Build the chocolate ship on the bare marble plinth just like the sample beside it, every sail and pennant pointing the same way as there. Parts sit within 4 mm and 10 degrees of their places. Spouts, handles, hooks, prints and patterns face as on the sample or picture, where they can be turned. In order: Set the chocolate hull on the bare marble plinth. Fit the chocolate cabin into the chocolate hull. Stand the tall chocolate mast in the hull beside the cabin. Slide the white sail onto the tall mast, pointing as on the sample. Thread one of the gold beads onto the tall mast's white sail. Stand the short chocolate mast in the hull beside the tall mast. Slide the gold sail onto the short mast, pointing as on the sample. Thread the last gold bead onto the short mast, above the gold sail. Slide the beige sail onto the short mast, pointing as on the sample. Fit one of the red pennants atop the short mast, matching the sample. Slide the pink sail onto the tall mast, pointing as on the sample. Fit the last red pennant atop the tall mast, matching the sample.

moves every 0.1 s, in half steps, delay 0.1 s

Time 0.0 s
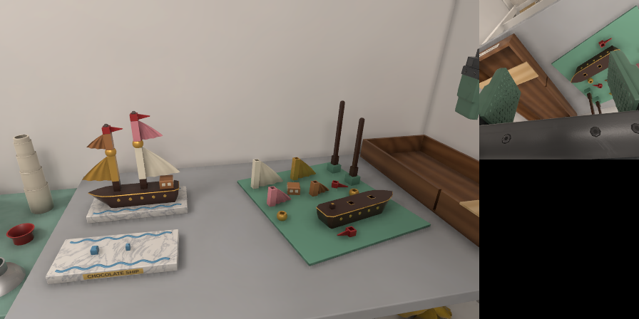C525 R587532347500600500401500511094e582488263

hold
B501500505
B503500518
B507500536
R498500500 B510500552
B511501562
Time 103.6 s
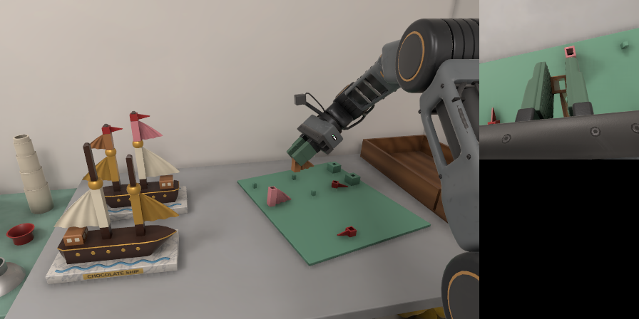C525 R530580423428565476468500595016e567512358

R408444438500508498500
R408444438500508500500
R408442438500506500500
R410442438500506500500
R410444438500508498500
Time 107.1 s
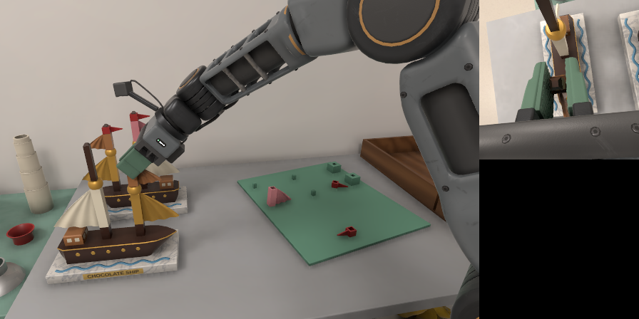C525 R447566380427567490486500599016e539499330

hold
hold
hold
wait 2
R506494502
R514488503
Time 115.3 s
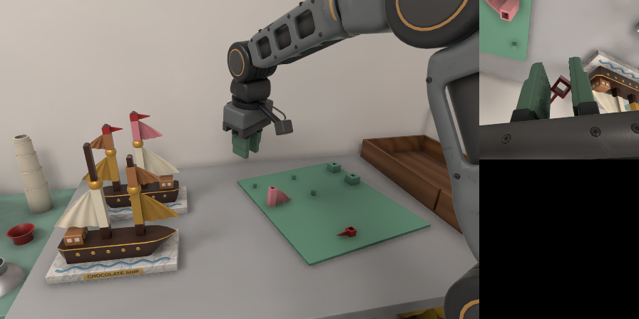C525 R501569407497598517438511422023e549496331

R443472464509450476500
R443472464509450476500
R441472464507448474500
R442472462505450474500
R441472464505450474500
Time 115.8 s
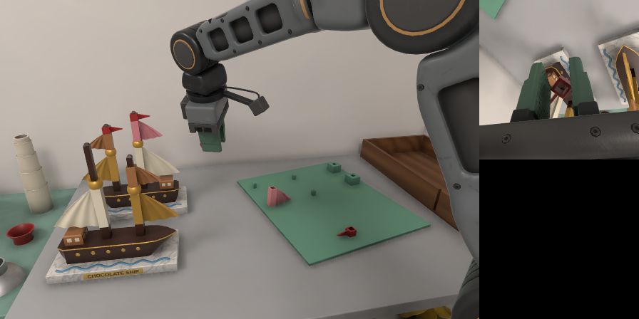C525 R485561397509596526486527405023e542496327

R441472464503450472500
R442472462501452470500
R441472464501452470500
R441472464499452470500
R441474464497452470500
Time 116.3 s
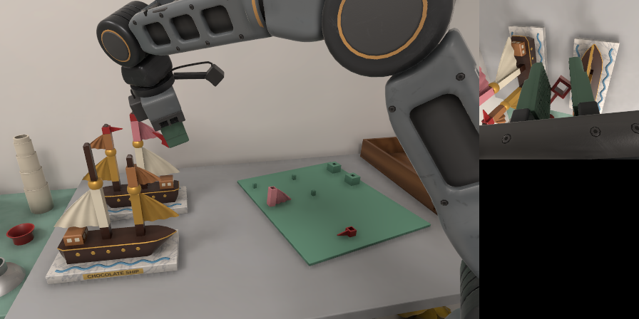C525 R469553387521591535538525411023e531501325

R441480466497452468500
R445488470497456468500
R453500480497462472500
R462510490497468476500
R478514499497480484500
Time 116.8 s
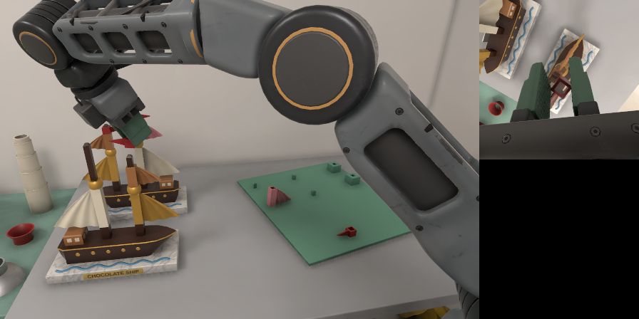C525 R454549379531585542575506434023e517511324

R490516504498488492500
R496510504
hold
R500500500500500500500
hold
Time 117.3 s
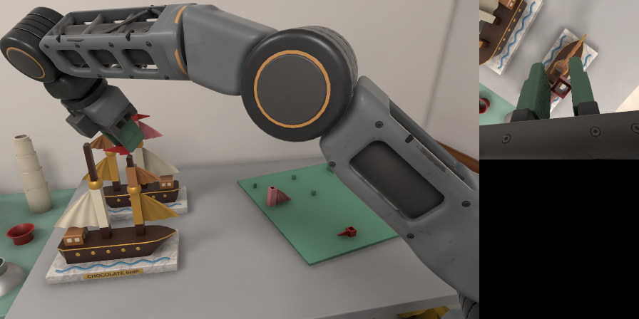C525 R451552380532584544580500441023e513515324

R502500502
R500500506
R502502512498502500500
R501506516
R501510516
R502516510
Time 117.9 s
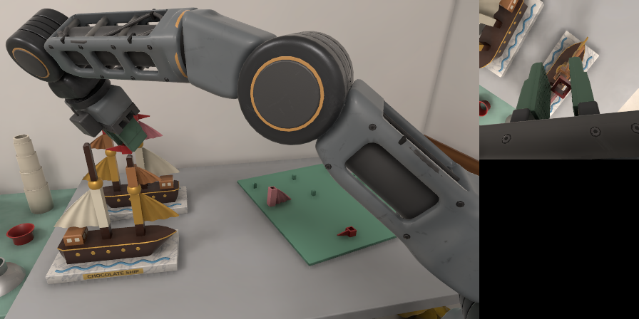C525 R452553383533584543580499440023e513516326

R502520502
R500522500
R500522500
R500518500
R500510500500502500514
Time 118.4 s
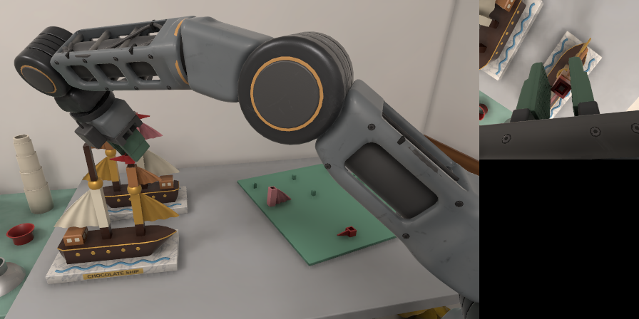C525 R452559383533584543580499440023e513516326

hold
R500502500
hold
hold
hold
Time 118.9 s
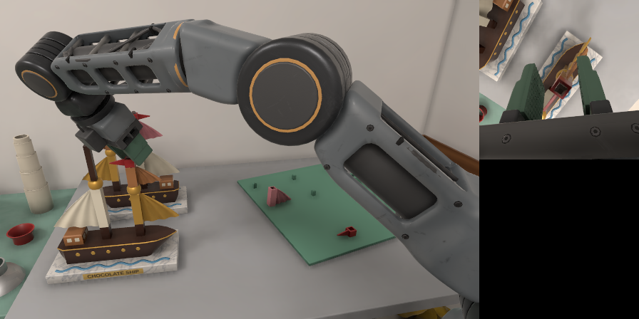C525 R452560383533584542579499439037e512517326

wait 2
R498492496
R494484492
R491472486
R489462482500500500494
R499458486500504500500
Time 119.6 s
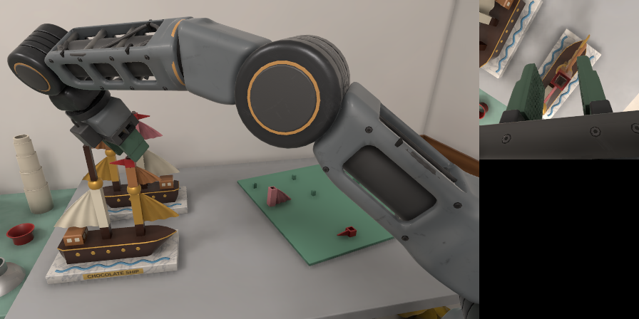C525 R451556382533584542579499439037e512517326

R516464497500508498500
R541486518500512496500
R563508535502514496500
R578528549502516496500
R588540556502518496500
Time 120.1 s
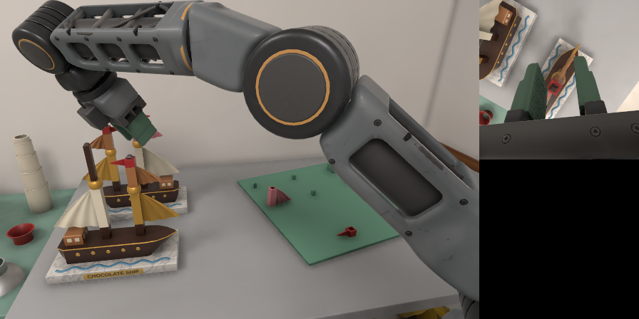C525 R458550383538583540574498433031e515514326

R590546560502518496500
R590544560502516496500
R588544560504516496500
R588546560504516494500
R588546558504516494500
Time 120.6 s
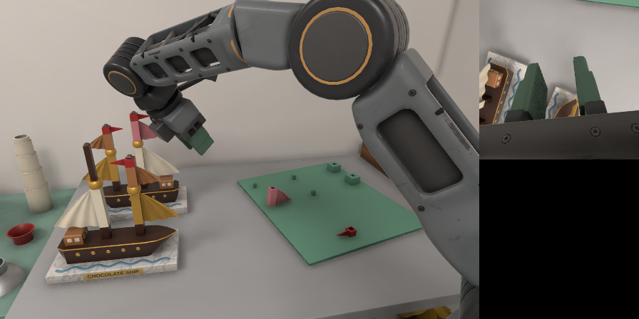C525 R480561397546581536564497423031e526507332

R590544560504516494500
R590544560504516496500
R588548560506516494500
R584552555506516494500
R578556551506516494500
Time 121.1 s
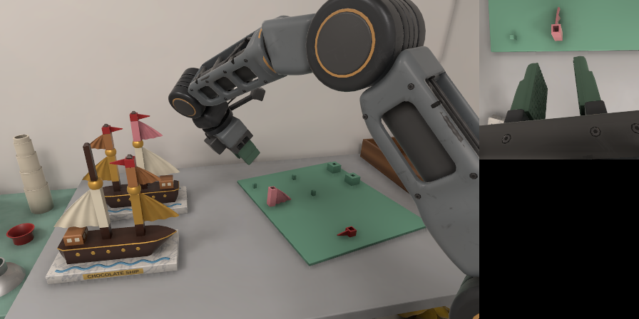C525 R507575415556577530549498413031e533508340

R564556543504514494500
R547556530504510496500
R525544517504506496500
R512532508502504498500
R504516504
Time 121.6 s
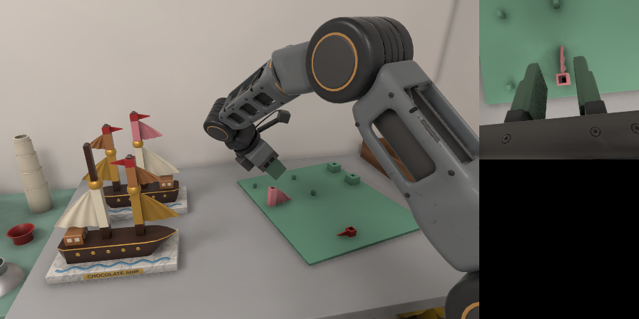C525 R523590424563573527539500408031e534514349

hold
hold
hold
R498508500
R498516500
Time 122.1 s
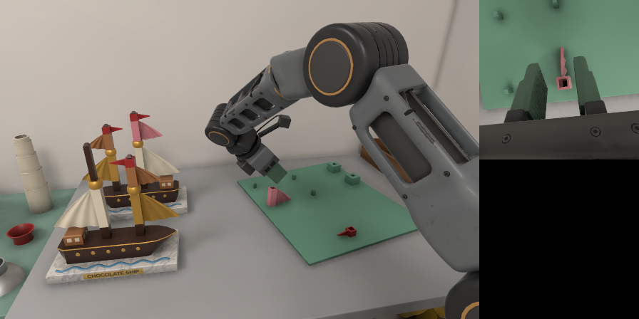C525 R523592425563573526538500408031e534515350

R498530500
R498538500500502498500
R500540500
R500534502500500500500
R500520500
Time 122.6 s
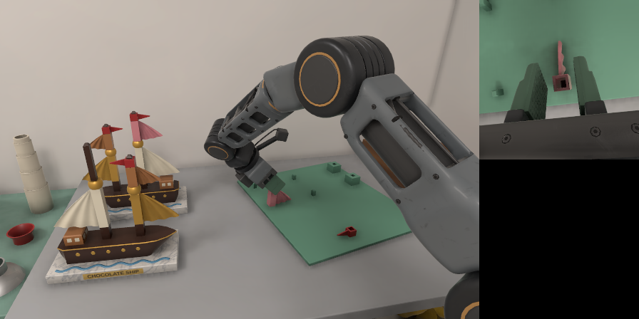C525 R523601425564572526538499407031e532519353

R500508500500500500482
R500504500
hold
R500502500
hold
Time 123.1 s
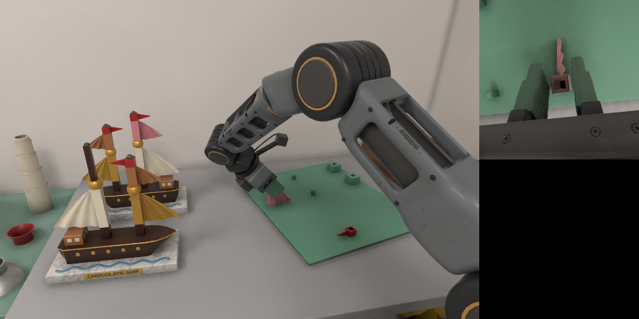C525 R523603425564572526538499407027e531520353

hold
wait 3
R500494500
R500486500500500502500
R500474500502502504500
R498462498506508508500
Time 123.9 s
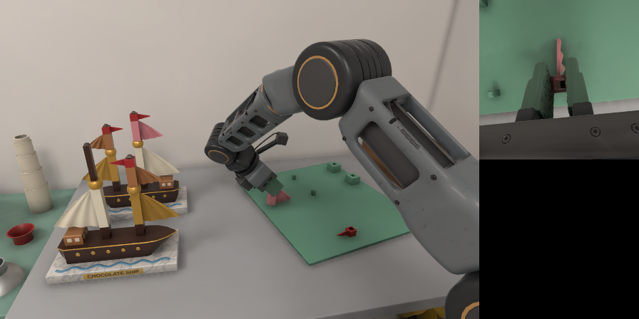C525 R523602425564573526538500407016e532519353

R492452496509516514500
R486448493515524523500
R478448491519534531500
R471454487521542537500
R463458482521546537500
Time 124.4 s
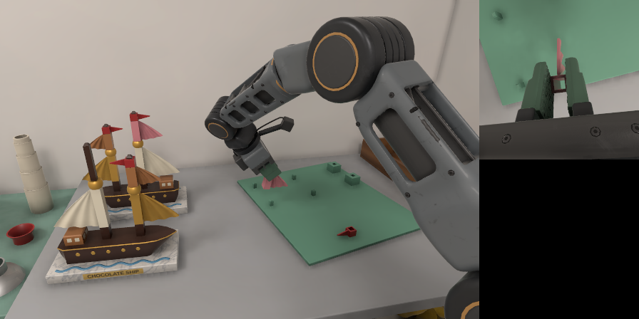C525 R521591424557579524523513404016e535512348

R459462480519546537500
R457464480517548537500
R455466478514550539500
R453466478511550536500
R455466478509552534500
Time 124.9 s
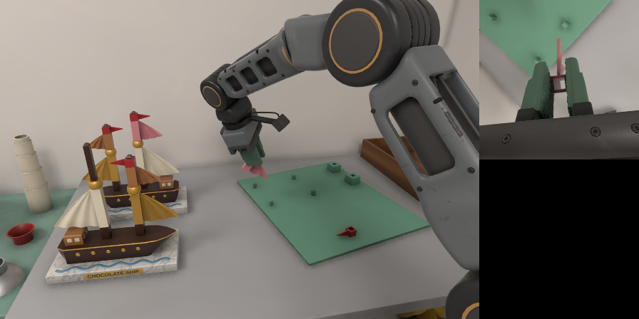C525 R510580419537591519472531409016e538506343

R455466480505552534500
R455464478503552534500
R453464478501554534500
R453464478499554532500
R453464478495554532500
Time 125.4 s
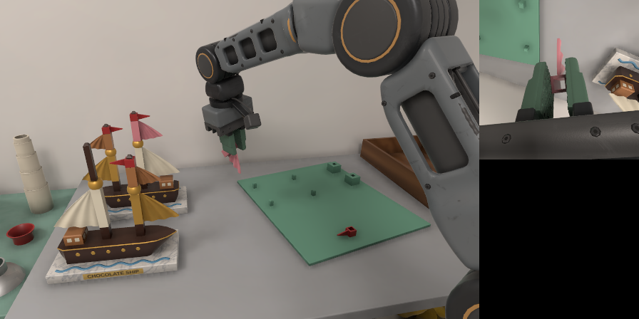C525 R497570413514598513424519438016e540503339

R455464478493556532500
R455464480491556530500
R455464478489554530500
R455464478485554529500
R455464478481554527500
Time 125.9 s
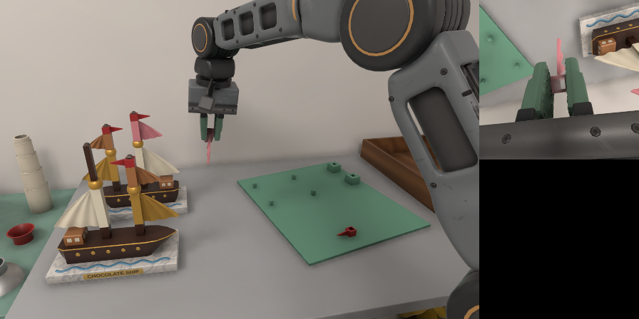C525 R483560407487599507401488490016e541501337

R453464478479552527500
R453462478477552527500
R455460478475552525500
R455462478473552525500
R455462478469550525500
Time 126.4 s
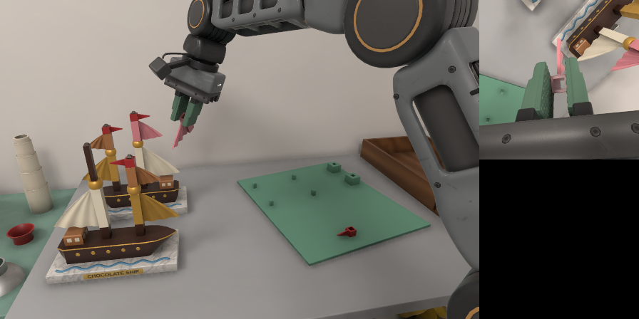C525 R470549401464593500416468543016e541500335

R455462478467548525500
R453464478465548523500
R453466476463546521500
R453472476459544520500
R453480476459542520500
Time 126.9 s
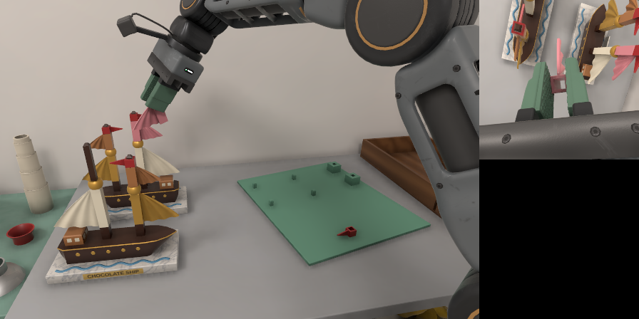C525 R458540396445583495449471581016e540500334

R457494474463536519500
R463504476469528515500
R475510483478518509500
R484510489486510505500
R492506494
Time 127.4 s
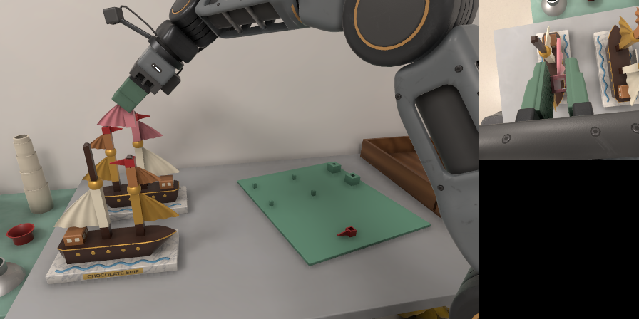C525 R446538389429570490483498599016e539500332

hold
R500500500500500500500
hold
R500500500
R494500496
R484500487
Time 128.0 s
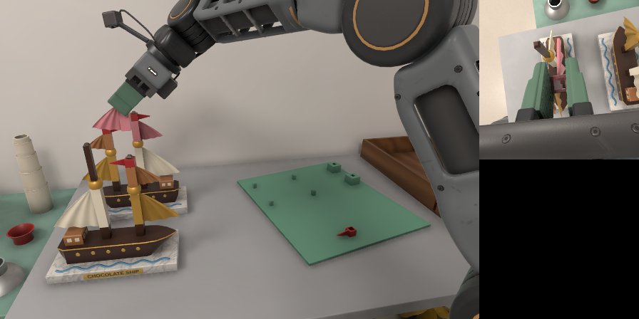C525 R445539389428569489485500599016e539500332

R471502477
R461502470500502502500
R457502466
R457502466
R465504473
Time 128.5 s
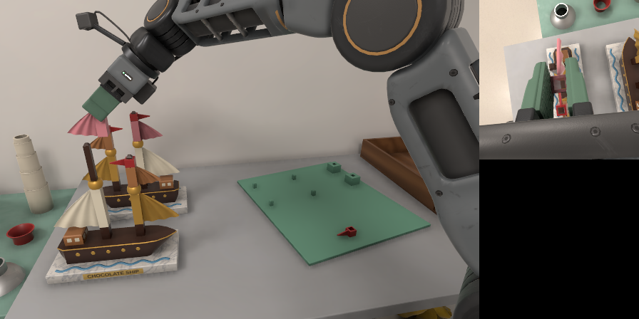C525 R435539381428568490486500599016e536501330

R477506481498500502500
R488510490
R494516496
R498526500
R502536500
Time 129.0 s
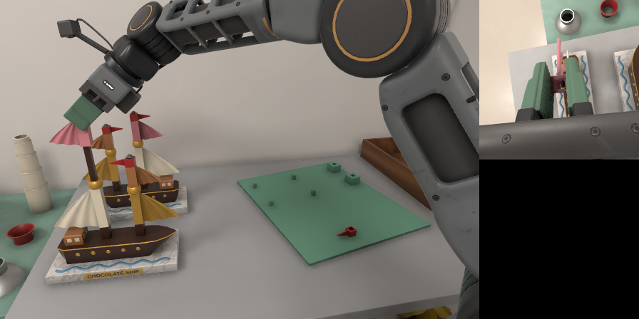C525 R431542378427568489486501599016e533502330

R504552500
R504560502
R504556502
R504542500
R504526500
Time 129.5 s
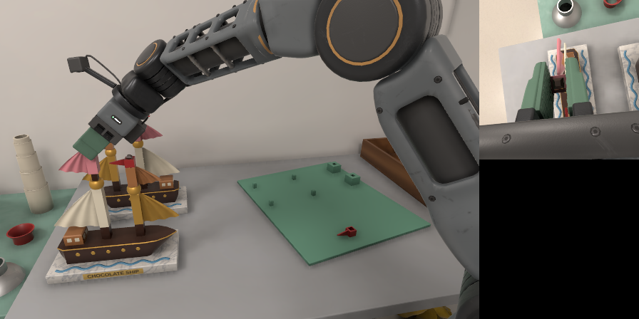C525 R431556378427567489486501599016e532503331

R502512500500500500514
R502504500
hold
hold
hold
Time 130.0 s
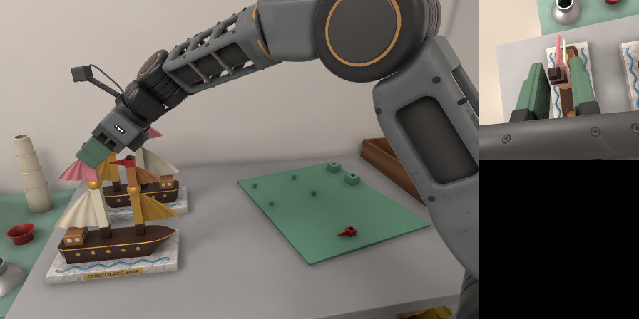C525 R432559378427567489486501599029e532503331

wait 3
R506494502
R514486503
R528474505
R544468508
R566466511
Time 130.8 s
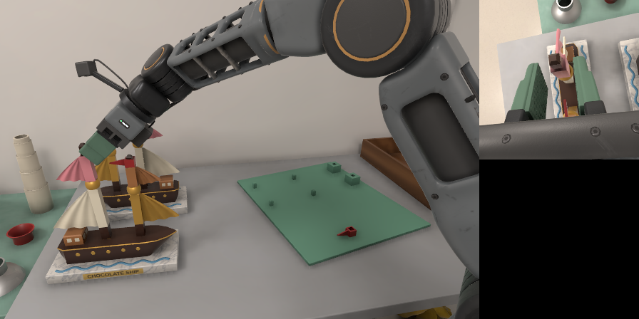C525 R435556378427567489486501599030e534501330

R584472511502496498500
R602492512502494498500
R612512515500494498500
R617528515500494498500
R619540515500492498500
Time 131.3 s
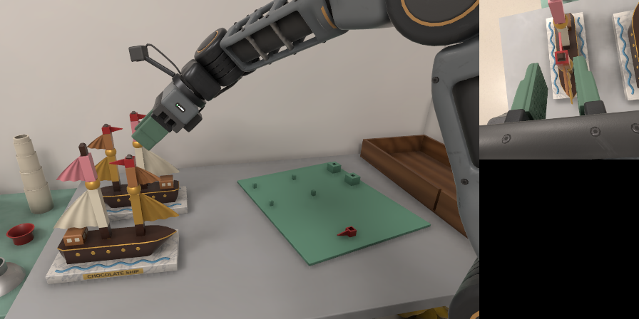C525 R459552381428568488483500599030e548494325

R619548515500492500500
R617548515500492500500
R617548515500492498500
R619548515500494498500
R619550515500494498500
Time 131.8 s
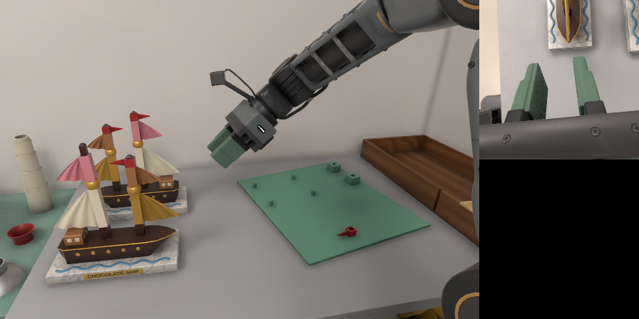C525 R491563385429568483477500597030e558491324

R619548515500492498500
R619548517500492498500
R619550517500492498500
R619550515500492498500
R619550515500492498500
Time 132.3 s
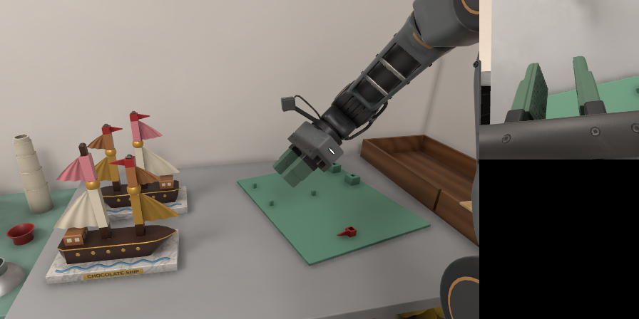C525 R521575388430568479471500596030e565493330

R615554515500492498500
R608558514500494498500
R590562512500494500500
R568560509500494500500
R540550506500496498500
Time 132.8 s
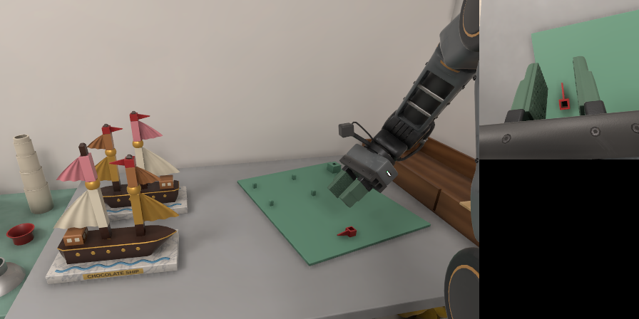C525 R553590391431568475465500594030e575499342

R520536503
R508520500
hold
hold
hold
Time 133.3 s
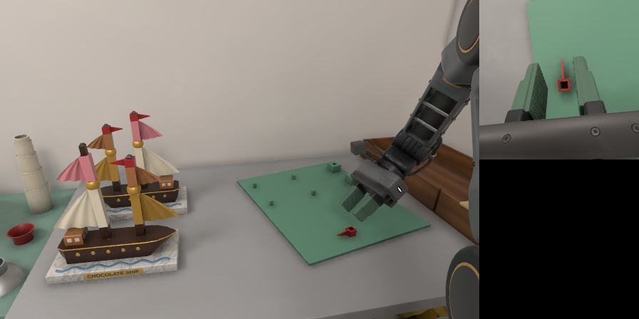C525 R559599392432568473463500593030e579503347

R500508500
R498516498500502500500
R498530498500504502500
R500540500498504502500
R500540500
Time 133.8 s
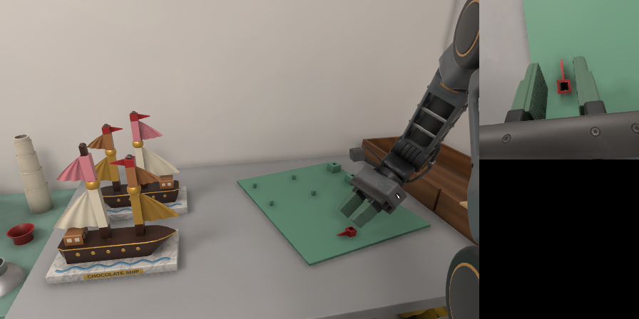C525 R559603391431568474465500594030e579505349

R500532500
R500520500
R500510500502500500483
hold
R500502500
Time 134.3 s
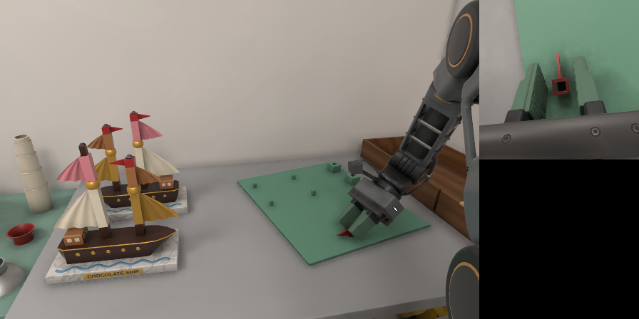C525 R559610391431568474465500594030e580508354

hold
hold
hold
hold
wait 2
R500492500
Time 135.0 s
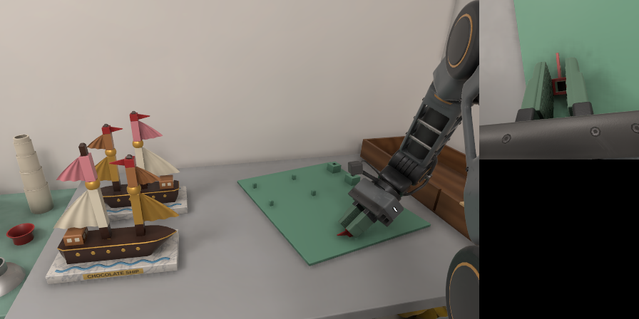C525 R559610391431568475465500594016e580508354

R498482500
R490466498
R478450497500502500500
R458434496500504500500
R436426493498504500500
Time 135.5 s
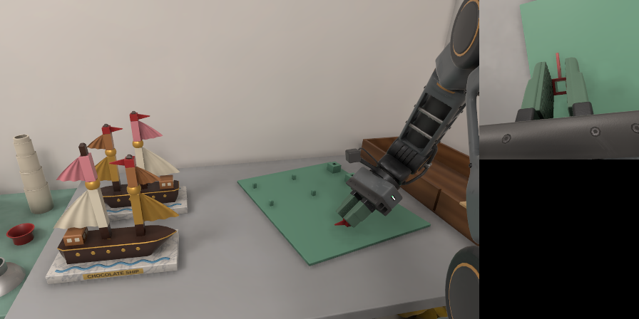C525 R556603391431568475466500594016e578504349

R416428489498504500500
R402434488500506500500
R396440486500506500500
R392442486500506500500
R392442488
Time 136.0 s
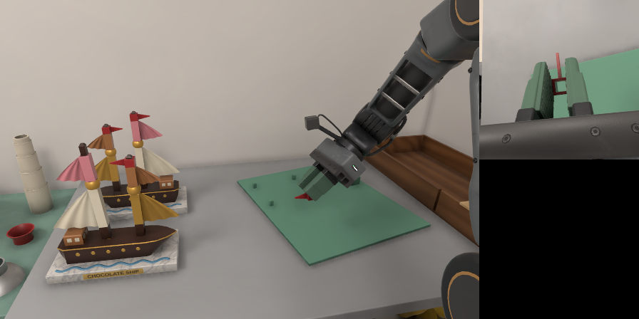C525 R530583388430569479471501596016e568495335

R392442488500506502500
R392442488500506502500
R392442488500506500500
R390442490500506500500
R390442488500506502500
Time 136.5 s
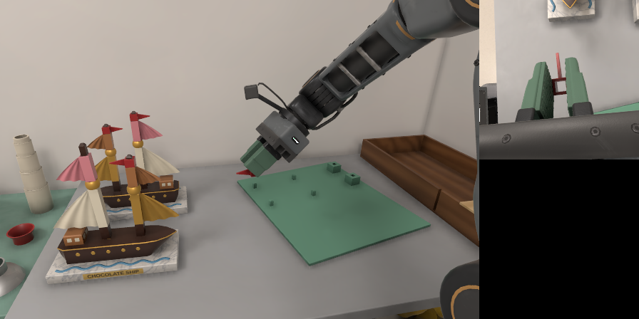C525 R504568386430569482475500597016e561491325

R392442488500506502500
R392442488500506502500
R390442490500506502500
R390444490500506500500
R390452488500506500500
